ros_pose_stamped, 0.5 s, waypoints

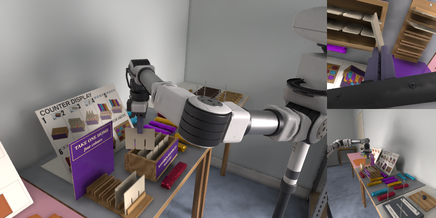R 716 -158 214, 0 0 -100, 2 100 0, 2. Base. Camera 641 597 633, -1 -91 -40, -100 -1 3
pose: {position: {x: 0.7161, y: -0.1581, z: 0.2143}, orientation: {x: -0.009, y: -1.000, z: -0.002, w: 0.001}}
gripper: {position: 0.0019}
base: {forward: 0.0000, left: 0.0000, turn_left: 0.000}

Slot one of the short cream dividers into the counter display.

pose: {position: {x: 0.6916, y: -0.2000, z: 0.2192}, orientation: {x: -0.198, y: -0.980, z: -0.003, w: 0.000}}
gripper: {position: 0.0000}
base: {forward: 0.0000, left: -0.0001, turn_left: 0.000}
